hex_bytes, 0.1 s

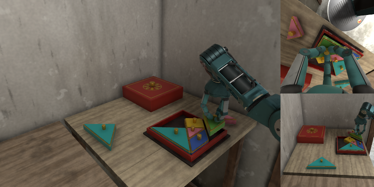R 261 400 640, -1 100 1, -75 -1 -66, 10, tips 0 -14 152, 10 6 152, -12 7 152. Base. Camera 489, -1 42 91, 100 3 0

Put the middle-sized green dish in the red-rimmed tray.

804802830800800800FFF800800800800800800800800800800800800
